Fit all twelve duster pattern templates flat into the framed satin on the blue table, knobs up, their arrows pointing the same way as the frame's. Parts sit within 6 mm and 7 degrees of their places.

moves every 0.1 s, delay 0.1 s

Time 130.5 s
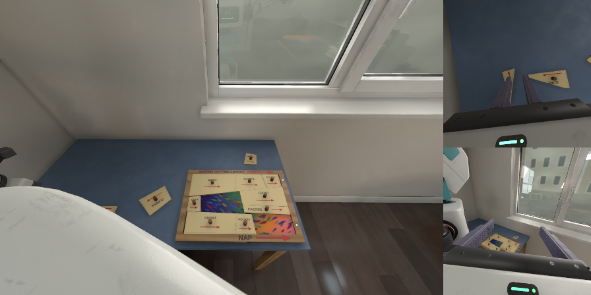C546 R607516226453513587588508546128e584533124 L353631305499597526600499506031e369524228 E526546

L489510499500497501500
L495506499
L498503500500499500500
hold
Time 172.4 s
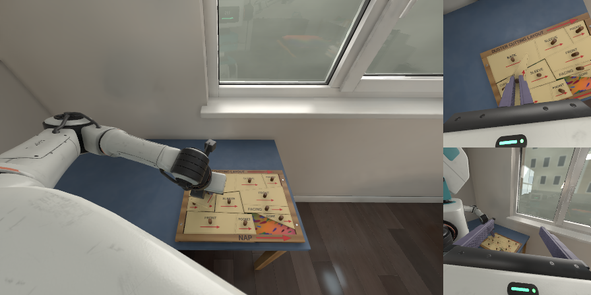C546 R607516226453514587588508546128e584532124 L490626313507595531597501475011e413560314 E526546

L532501490500518500500
L532501488500519500500
L531501488500519500500
L530501487500518499500
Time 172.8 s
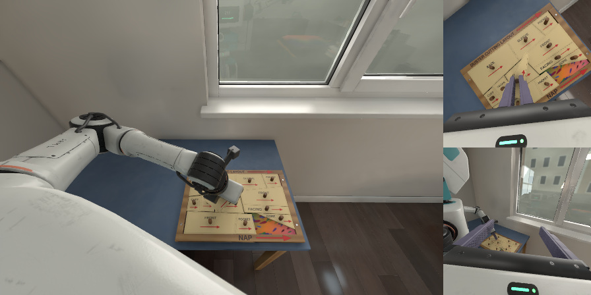C546 R607516226453514587588508546128e584532124 L504627309516595528586501449011e424562317 E526546

L530501486499518499500e523499504
L530501485500519500500e524499504
L530501485500519500500e524499503
L530502484500518499500e524499502
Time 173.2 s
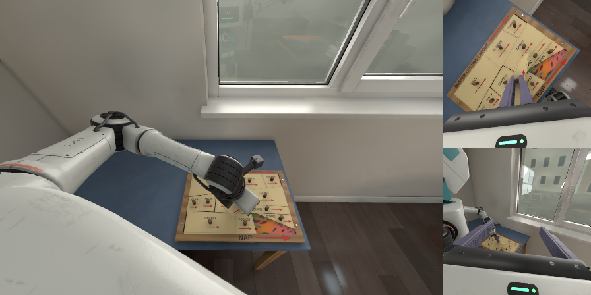C546 R607516226453514587588508546128e584532124 L520628302524595521565501424011e437563320 E526546

L529502484500518499500e523500501
L529503484500518500500
L528504485499518500500
L525504487499516500500
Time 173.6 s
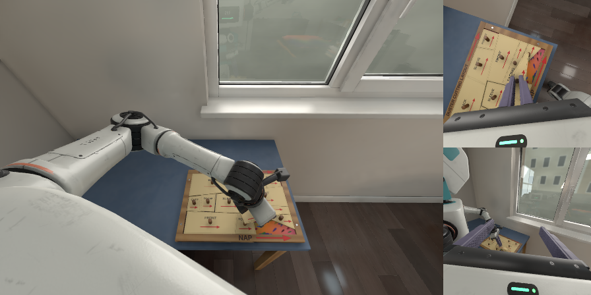C546 R607516226453513587588508546128e584533124 L533629295528595514542501409011e448563320 E526546

L520505490500512499500
L515505493500508499500
L510505496500504500500
L506504498
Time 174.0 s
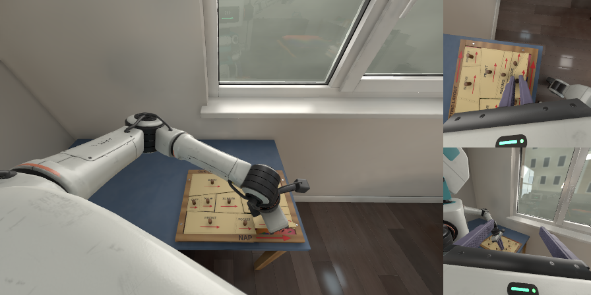C546 R607516226453514587588508546128e584533124 L540631292531595509527500404011e452564319 E526546

L503503499
hold
hold
hold
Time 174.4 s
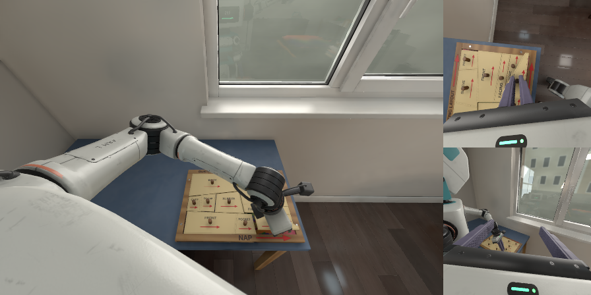C546 R607516226453513587588508546128e584533124 L542632291531595508526500403011e454564319 E526546

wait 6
L500505499
L500510498
L499512498
L499511498
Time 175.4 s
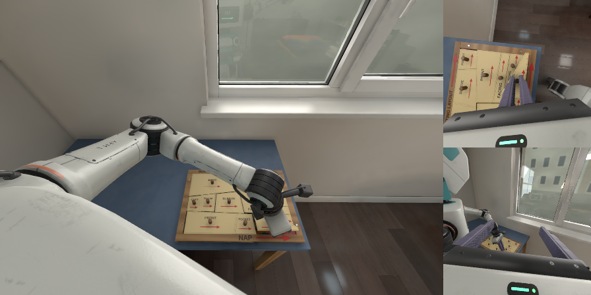C546 R607516226453513587588508546128e584533124 L542635290530595508526500403011e454566318 E526546

L500509499
L501507500
L500506500
L500505500
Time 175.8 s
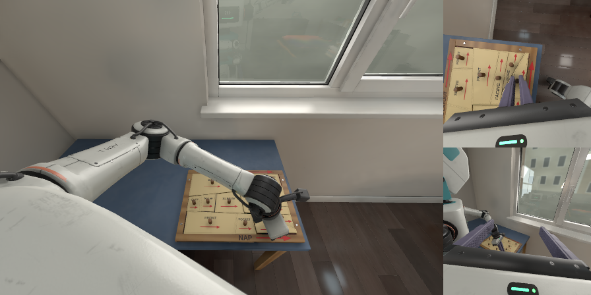C546 R607516226453513587588508546128e584533124 L542639290531595508526500403011e454568317 E526546

L499504500
hold
L499501500
hold
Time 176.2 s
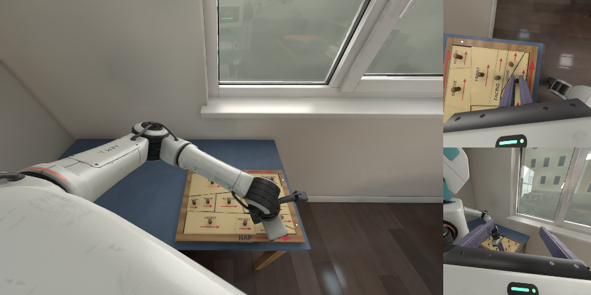C546 R607516226453513587588508546128e584533124 L542640290531595508526500403011e454568317 E526546

hold
L500500500500500500521
hold
hold
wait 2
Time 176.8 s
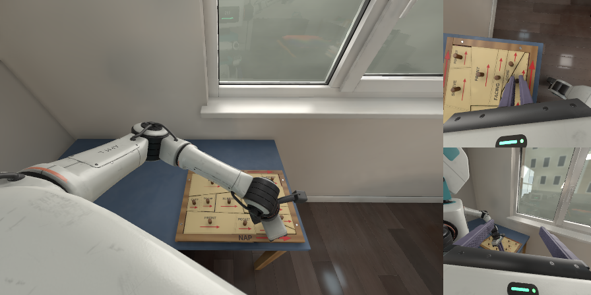C546 R607516226453513587588508546128e584533124 L542640290531595508526500403019e454568317 E526546

hold
hold
hold
L500491500
L500479500
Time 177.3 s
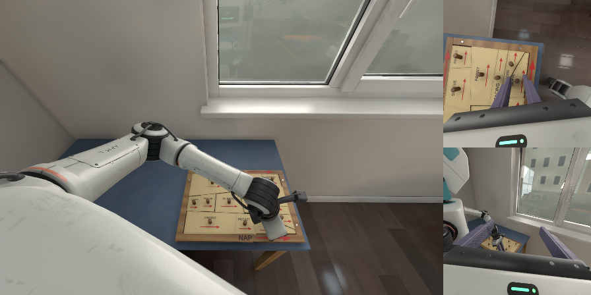C546 R607516226453513587588508546128e584533124 L542640290531595508526500403032e454568317 E526546

L498466499
L494457498e499476509
L484454494
L474457491
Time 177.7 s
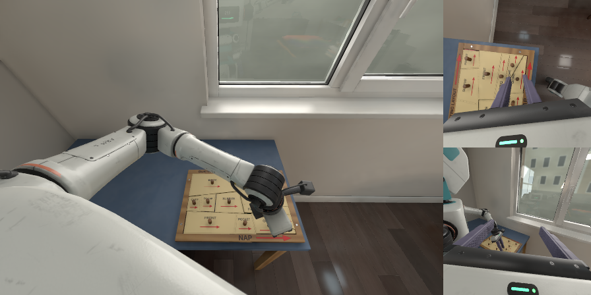C546 R607516226453513587588508546128e584533124 L541627290531595508526500403032e453562320 E526546

L471466490
L473475491
L480484494
L488491496
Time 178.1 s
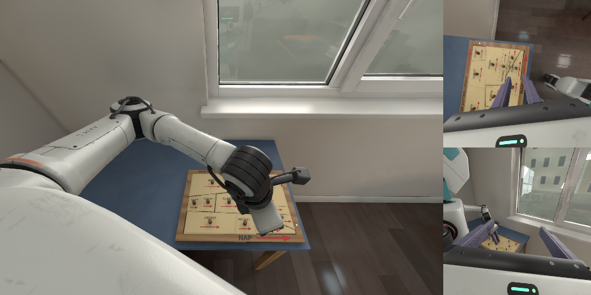C546 R607516226453513587588508546128e584533124 L528610285531595509526500403032e445553323 E526546

L494495497
L497498499
hold
hold
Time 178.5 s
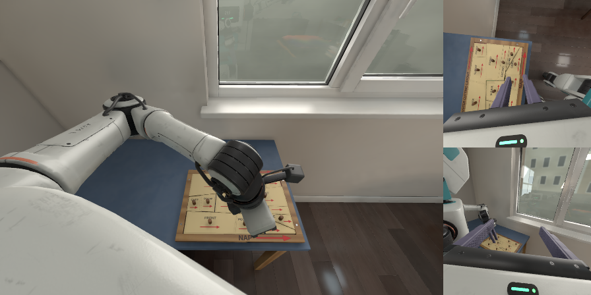C546 R607516226453513587588508546128e584533124 L525608284531595508526500403032e444553323 E526546

L500500500
hold
hold
hold
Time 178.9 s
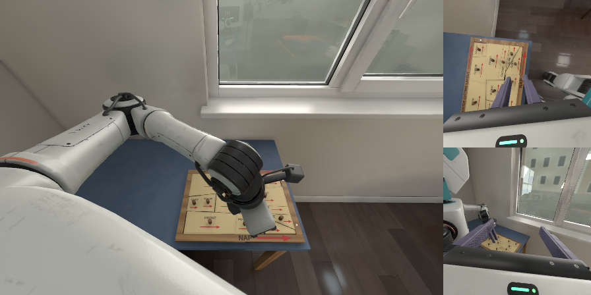C546 R607516226453513587588508546128e584533124 L525608284531595508526500403032e445553323 E526546

hold
hold
hold
hold
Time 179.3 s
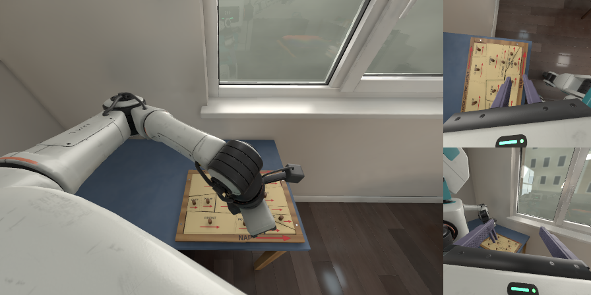C546 R607516226453513587588508546128e584533124 L525608284531595508526500403032e445553323 E526546

done
